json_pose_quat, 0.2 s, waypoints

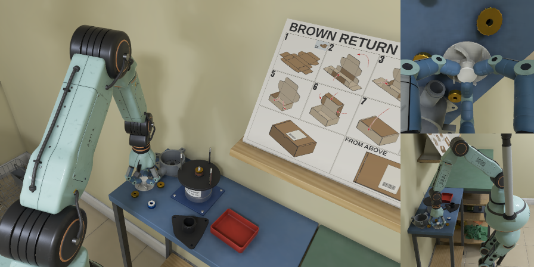R 400 174 15, -1 -1 -100, -8 100 -1, 20, tips 0 -19 131, 16 9 132, -16 9 131. Base. Camera -158 -442 834, 66 46 -59, 59 -81 4
{"arm": {"position": [0.400, 0.174, 0.015], "rotation": [0.003, 0.039, -0.999, 0.004], "gripper": 0.020, "thumb": [0.000, -0.019, 0.131], "index": [0.016, 0.009, 0.132], "middle": [-0.016, 0.009, 0.131]}, "base": [0.000, 0.000, 0.000]}

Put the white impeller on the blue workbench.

{"arm": {"position": [0.400, 0.174, 0.013], "rotation": [0.001, 0.038, -0.999, 0.003], "gripper": 0.006, "thumb": [0.000, -0.019, 0.132], "index": [0.015, 0.009, 0.132], "middle": [-0.015, 0.009, 0.131]}}
